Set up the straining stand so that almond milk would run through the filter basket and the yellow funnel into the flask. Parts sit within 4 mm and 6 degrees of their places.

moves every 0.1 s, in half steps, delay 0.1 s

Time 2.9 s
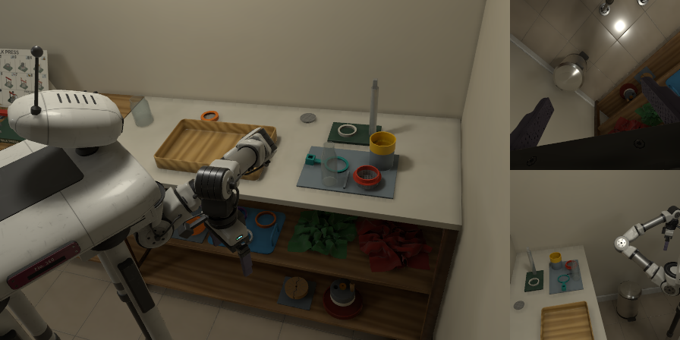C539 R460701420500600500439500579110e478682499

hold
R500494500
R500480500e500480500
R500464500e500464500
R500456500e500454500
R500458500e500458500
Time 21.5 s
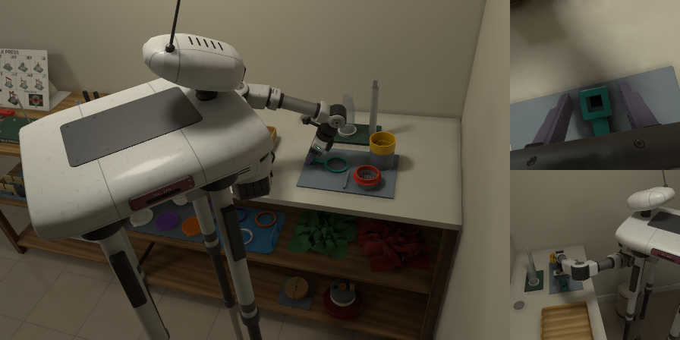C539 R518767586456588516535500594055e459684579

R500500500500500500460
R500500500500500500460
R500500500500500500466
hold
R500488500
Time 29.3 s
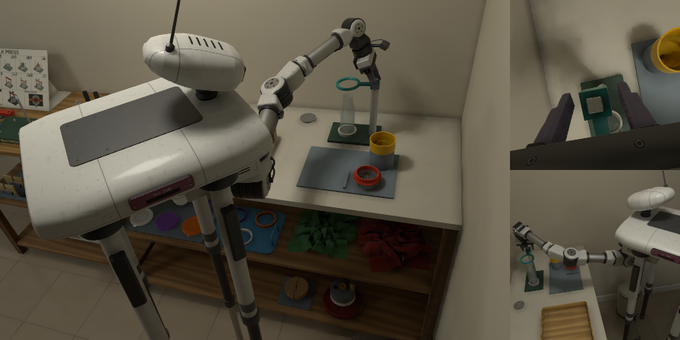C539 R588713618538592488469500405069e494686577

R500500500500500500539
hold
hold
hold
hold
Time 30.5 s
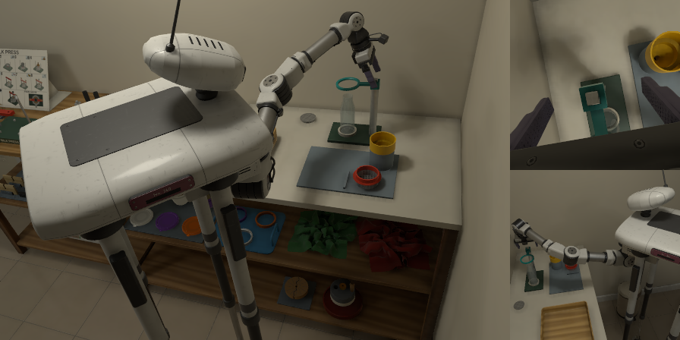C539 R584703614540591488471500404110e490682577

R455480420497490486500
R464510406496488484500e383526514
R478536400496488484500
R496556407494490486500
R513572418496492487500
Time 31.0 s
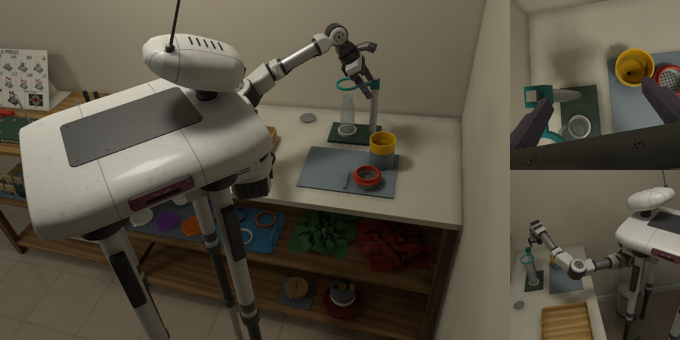C539 R577708593552585490480501402110e463689580

R525584429497492489500
R532588433499492490500
R531586440497492492500
R526586447497494492500
R518580464499496493500
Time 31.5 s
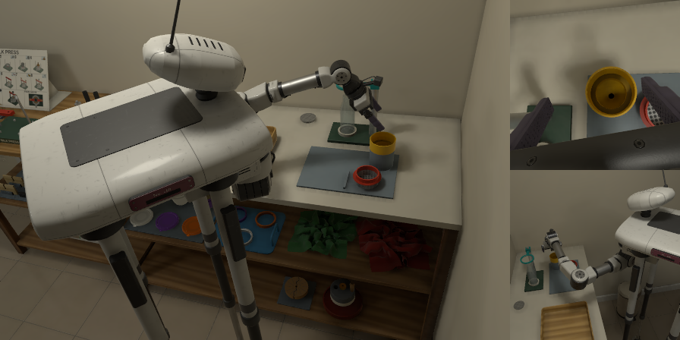C539 R584730576559580492487500401110e460702581

R510564482
R504542493
R500520497
hold
hold
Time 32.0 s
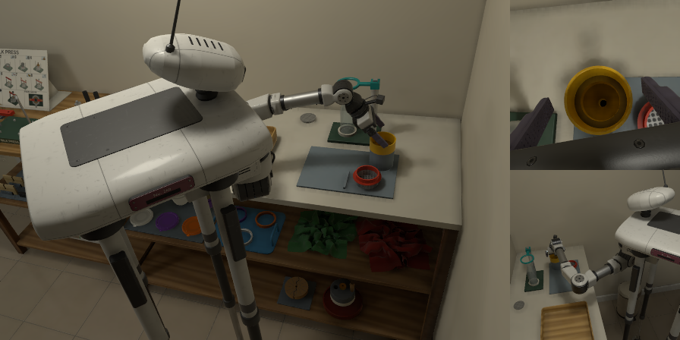C539 R585740573561579493488500401110e459707581

hold
R503520500
R507538499
R510546499
R508540500
R504524499
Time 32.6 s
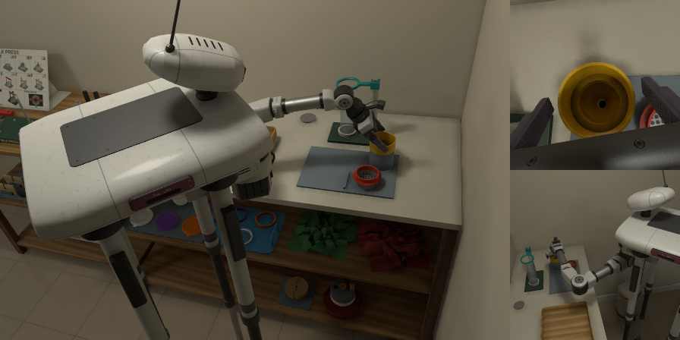C539 R586747573561579492488500401110e460711581

R500510500
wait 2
R500500500500500500460
R500500500500500500460
R500500500500500500460
hold
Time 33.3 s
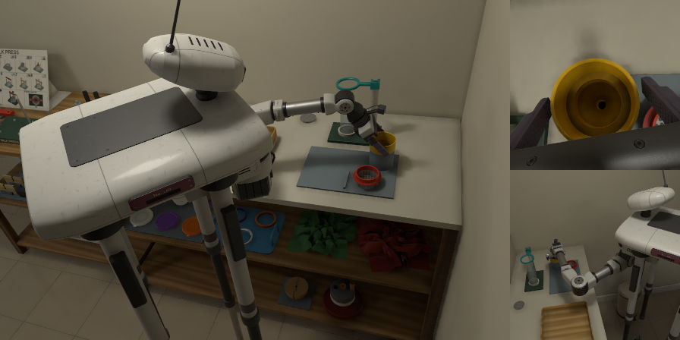C539 R587749573561579493488500401110e460711580

hold
R500500500500500500460
R500500500500500500490
R500500500500500500490
R500496500500500500490
R500478500
R500456500
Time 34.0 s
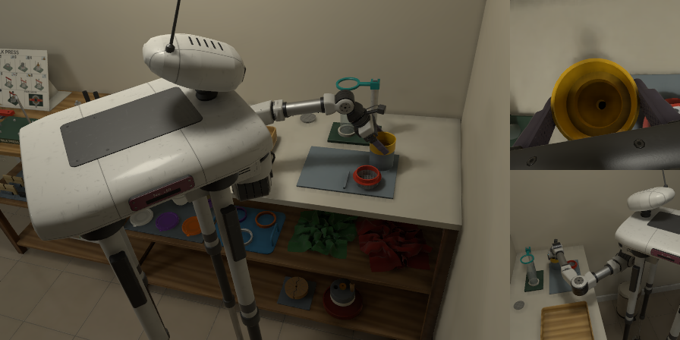C539 R587749573561579492488500401088e460711581

R500430500
R497410503500498497500
R483404511500496497500
R466406523499494499500
R449416534499492499500
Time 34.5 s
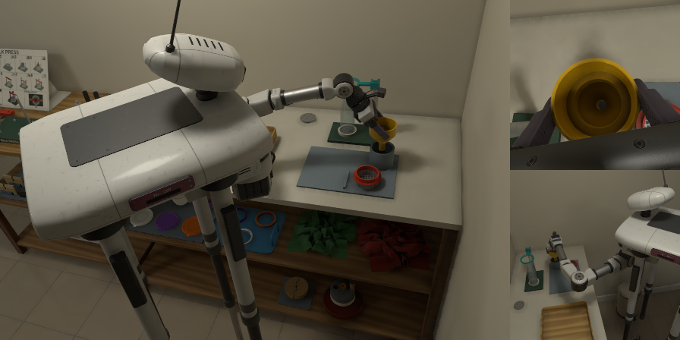C539 R584728575562578494490500401088e458700580

R437426542499488499500
R431432544499488499500
R430432546499488499500
R431432547499488499500
R431432547499488499500
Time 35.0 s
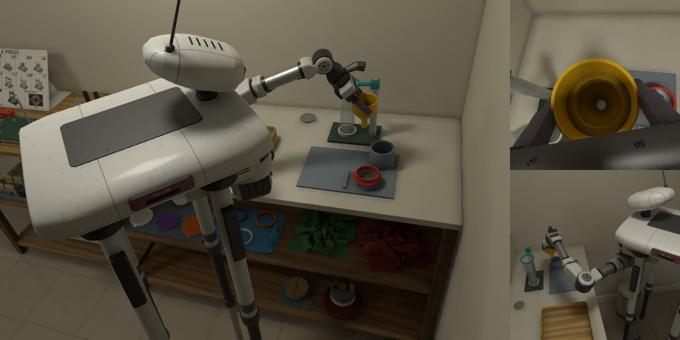C539 R568709586563578499500499400088e444693577

R430432546499488499500
R430434546500488497500
R435440543500488497500
R444446537499488499500
R458458529500492500500
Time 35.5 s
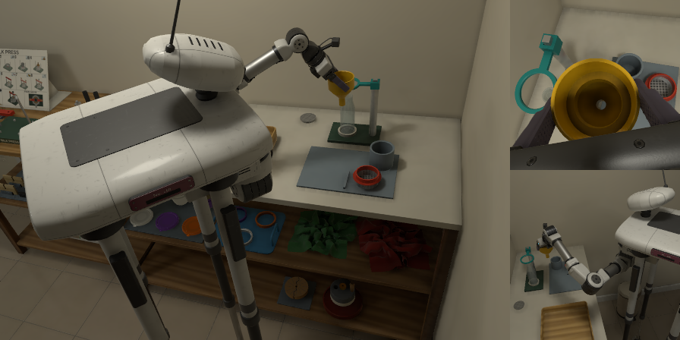C539 R550692598564576505511498401088e434688572

R472470520500494500500
R486486511
hold
hold
hold
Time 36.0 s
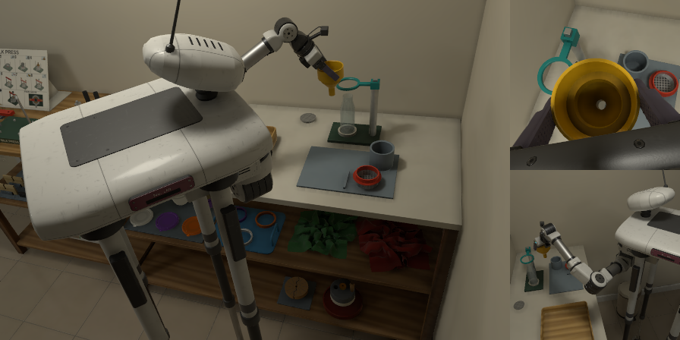C539 R545687601564576508515498401088e432686571

R513500515
R527500538
R544502560
R556502574
R560502582
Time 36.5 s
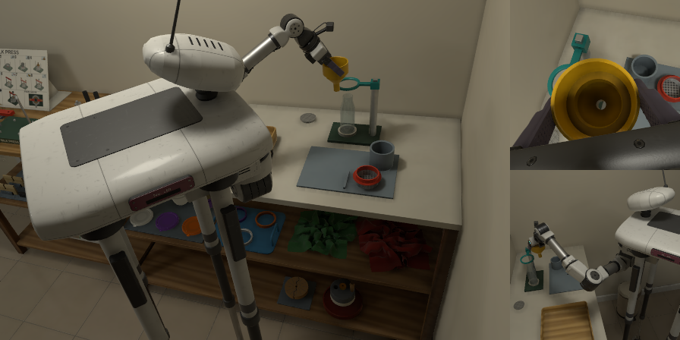C539 R554687612564576507514497401088e443685575

R559510580
R549536567
R534562551
R517578528
R504576510
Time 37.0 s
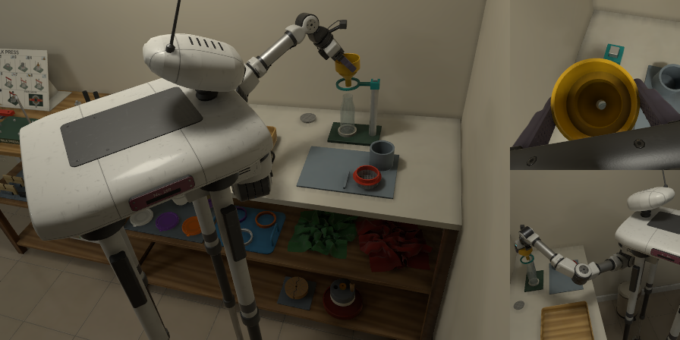C539 R565698627564576507514498401088e456689579

R497562500
R499542499
R501532499
R501526499
R500514500
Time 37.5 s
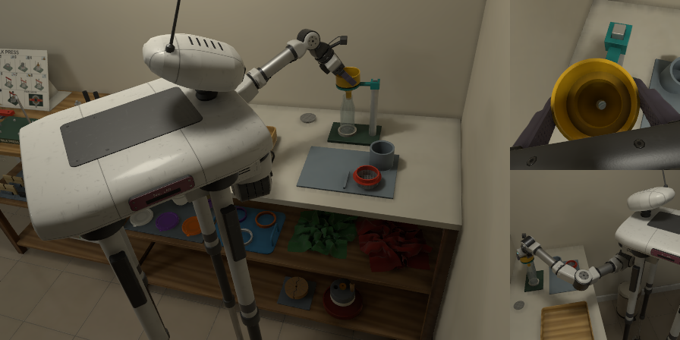C539 R565710627564576508515498401088e453696579

hold
R500504500
hold
R500504500501500501522
hold
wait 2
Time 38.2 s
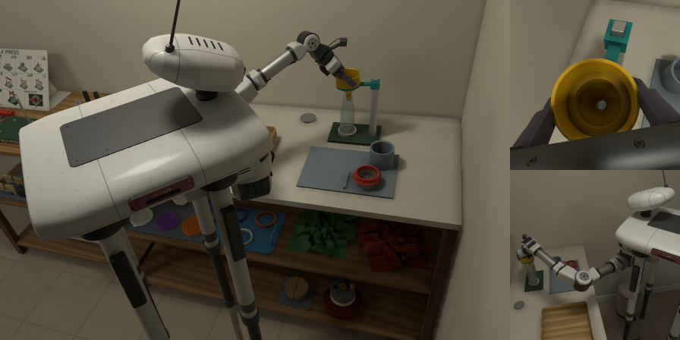C539 R565710627565576508515498401088e453697579

hold
hold
R500494500
R497476500
R493452499
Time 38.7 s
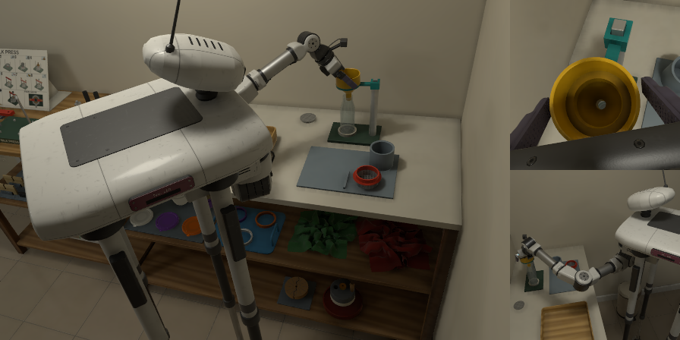C539 R565710627564576508515498401110e453695579

R490422493
R489406483499500501500
R493406459
R497424435
R504466411500500503500
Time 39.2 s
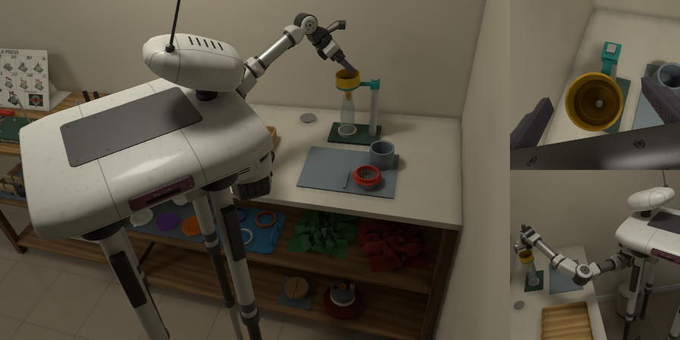C539 R563689621564577508515498401110e453683577

R506508400
R510546401500500503500e465522496
R508566409e470530499
R509580416500502503500
R508584421
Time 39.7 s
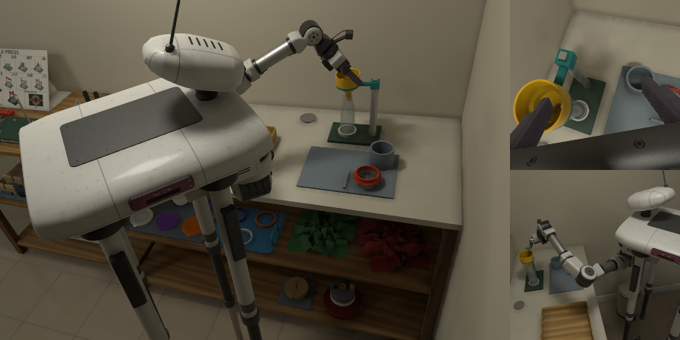C539 R564699595562578509515499401110e445687576

R508586424
R508586424499500501500
R506586422500500503500
R506586422500500503500
R508586424500500503500
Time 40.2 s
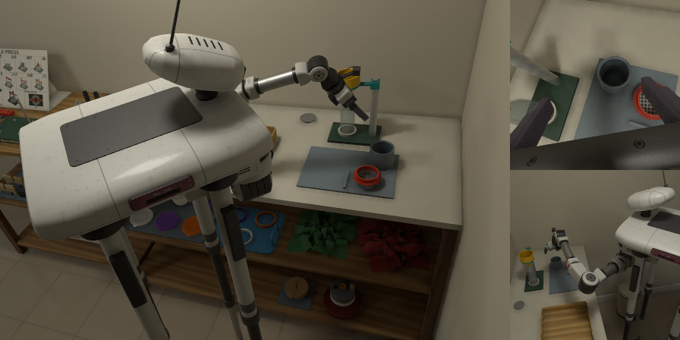C539 R565719576561579509515500401110e441693576

R508584424
R508584424
R508586424500500503500
R506588431
R505584443
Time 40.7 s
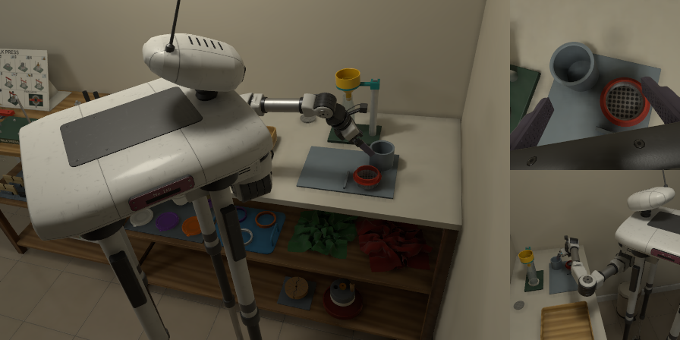C539 R567742556559580509515500401110e446700578

R503572463499502501500
R501556482
R500532494
R500512500
hold
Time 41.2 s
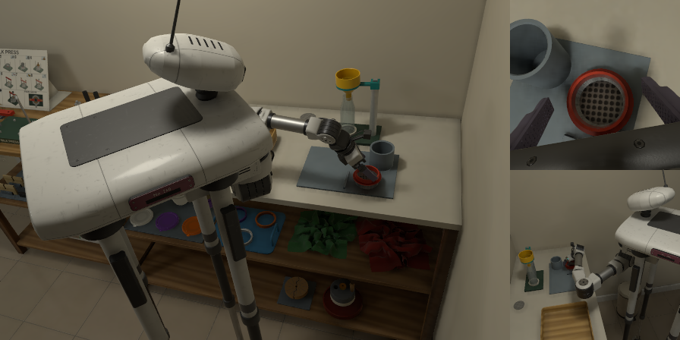C539 R568756550558581508514499401110e449707579

hold
R503510500
R504522501
R506524500
R506520500
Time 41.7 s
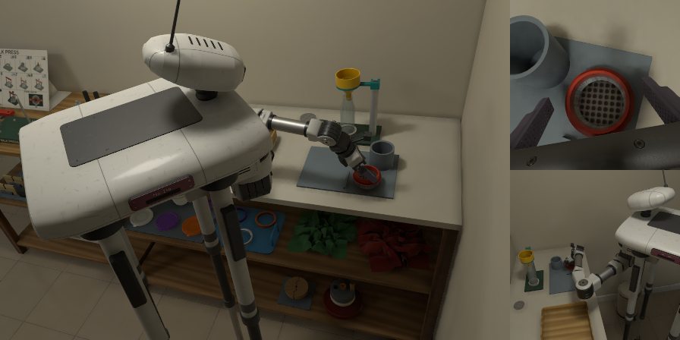C539 R568759550558581508514499401110e450709579

R503512500
hold
hold
hold
R500500500501500501460
R500500500501500501460
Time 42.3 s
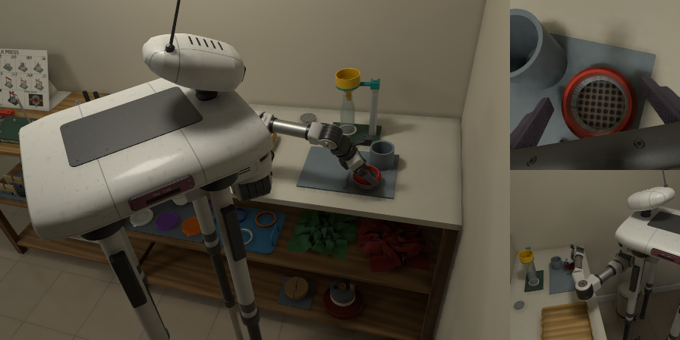C539 R569761550558581508514500401110e450710579

R500500500500500500460
hold
R500500500
R500500500500500500460
R500500500500500500460
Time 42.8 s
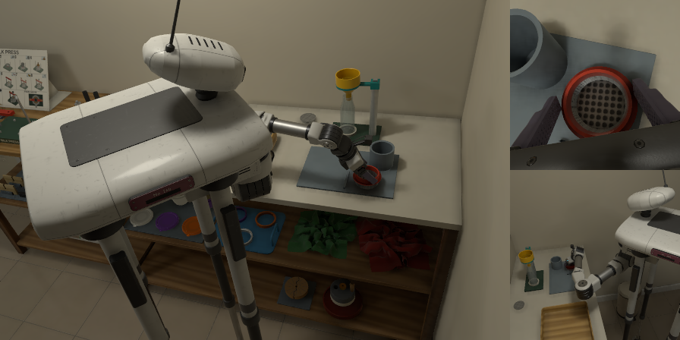C539 R569761550558581508514500401079e450710579

R500500500500500500490
R500488500500500500490
R500468500500500500490
R497444511
R492428531
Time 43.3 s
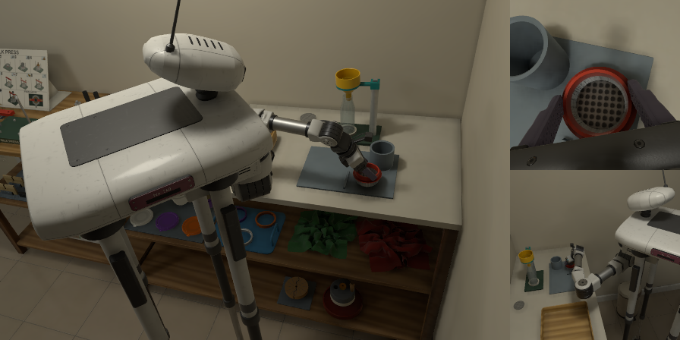C539 R569755551558581508514500401079e450706579

R486418548
R483416557500500497500
R482416561
R482416564
R482416564499500499500
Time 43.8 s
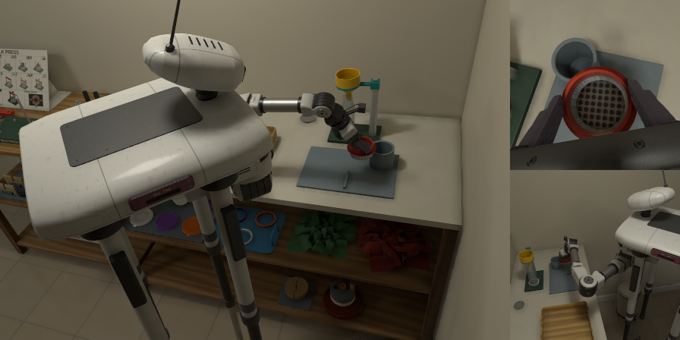C539 R564731567559580508514500401079e441696576

R482416564
R482416564
R482416564499500499500
R482418564
R482418564
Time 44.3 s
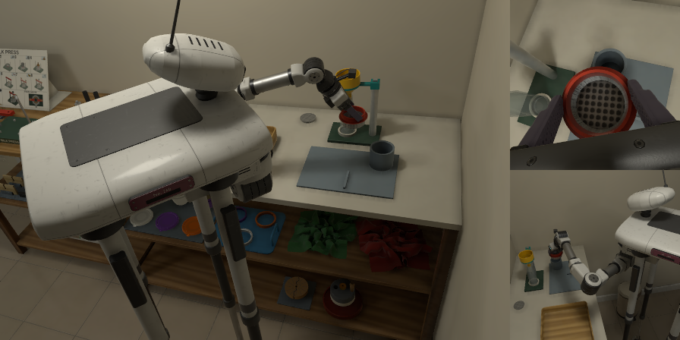C539 R560711582560580507514498401079e437690574

R484418562501498499500
R484416562
R482420567500500497500
R479428572
R478448579
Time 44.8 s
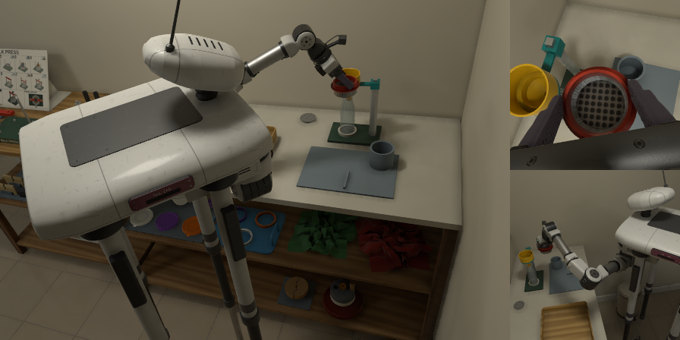C539 R555690599561579507514498401079e440683574

R477472584499500499500
R479494575
R482508558
R490510535501498499500
hold
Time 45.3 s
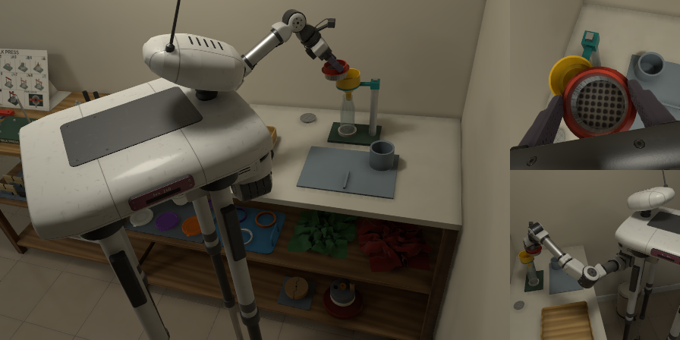C539 R551688616562578506514497401079e443684575

hold
R500500500
hold
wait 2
R517500514
R537500531
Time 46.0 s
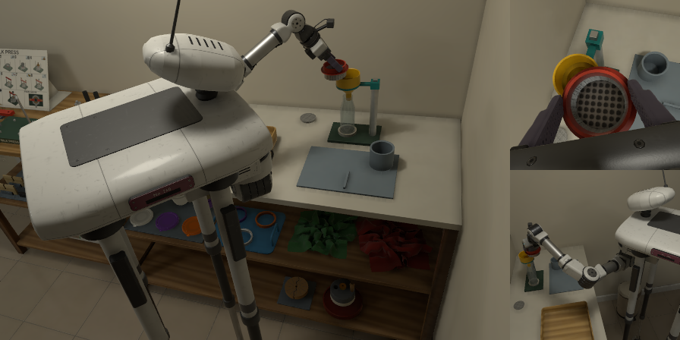C539 R551688617562578507514497401079e444684575

R560502548
R565508553
R548524539500500500500
R523540520
R506542506
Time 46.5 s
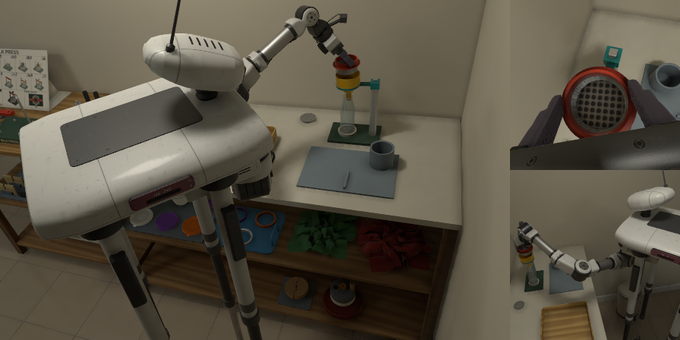C539 R565693627562578506514497401079e459684579

R500536500
R500532500
R501530499
R501518499
R500508500
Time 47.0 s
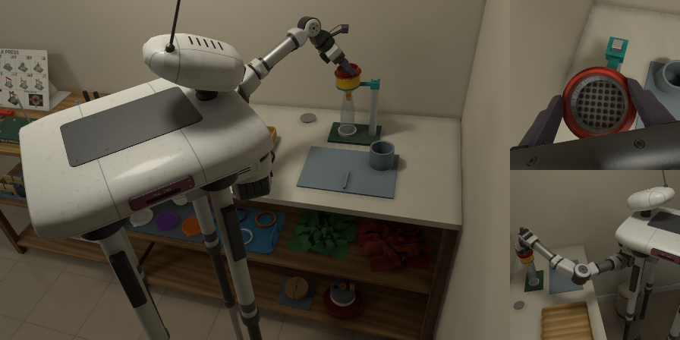C539 R565700627562578507514497401079e457689579

R500502500
hold
R500502500499500501521
hold
hold
hold
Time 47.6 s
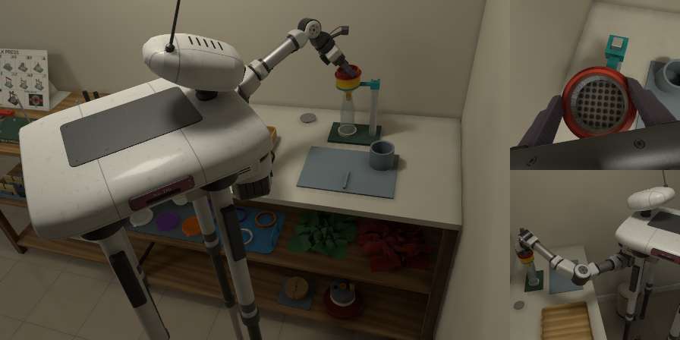C539 R565701627562578506514497401094e457689579

hold
hold
R501496499
R506480497501502501500
R514466494500508506500
R532474487500518511500
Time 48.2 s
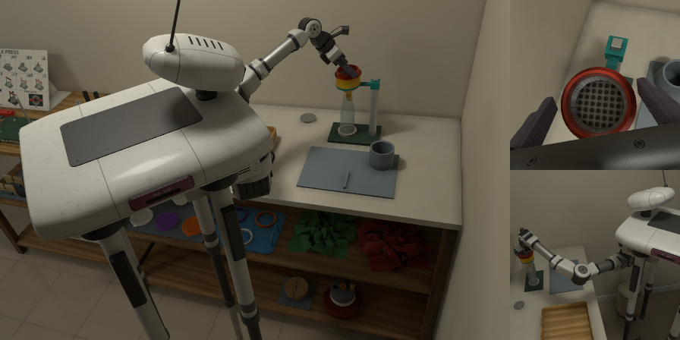C539 R566698627561579506513497401100e460686579

R549492481500526517500
R561506478502530521500
R562508477503532523500
R559510477503534523500
R555520478506534523500
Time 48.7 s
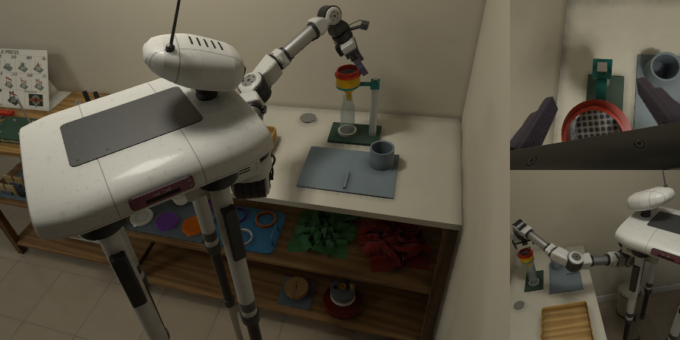C539 R579697622547588493488499401100e486679577

R547548481507528518500
R535574487506522514500
R518576496504514510500
R507556499503508506500
R500532500
